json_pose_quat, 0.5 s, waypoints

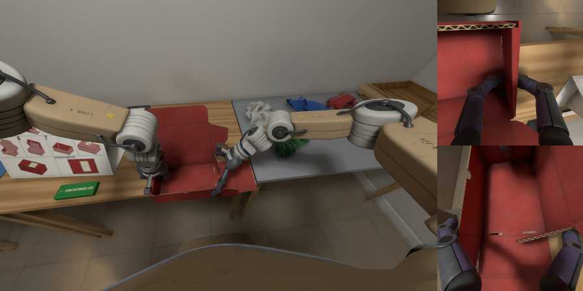R 380 -18 852, -4 68 -73, 99 -8 -13, 126, tips 0 -95 132, 0 94 133. L 383 197 843, 16 20 -97, -2 98 20, 4, tips 0 9 145, 0 -12 145. Base. Head -7 51. Camera 98 -10 1369, 63 -8 -78, -12 -99 0
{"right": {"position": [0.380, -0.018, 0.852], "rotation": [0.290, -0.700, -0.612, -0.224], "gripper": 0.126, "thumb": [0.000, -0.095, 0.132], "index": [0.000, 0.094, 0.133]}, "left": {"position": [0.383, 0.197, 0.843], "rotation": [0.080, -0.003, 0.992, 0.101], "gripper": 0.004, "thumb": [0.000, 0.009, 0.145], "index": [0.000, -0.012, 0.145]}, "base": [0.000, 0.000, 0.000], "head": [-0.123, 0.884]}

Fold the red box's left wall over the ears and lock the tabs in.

{"right": {"position": [0.379, -0.017, 0.852], "thumb": [0.000, -0.094, 0.133], "index": [0.000, 0.094, 0.134]}, "left": {"position": [0.383, 0.199, 0.841], "rotation": [0.078, 0.012, 0.994, -0.082], "gripper": 0.000, "thumb": [0.000, -0.001, 0.139], "index": [0.000, -0.005, 0.144]}, "base": [0.000, -0.001, 0.000]}
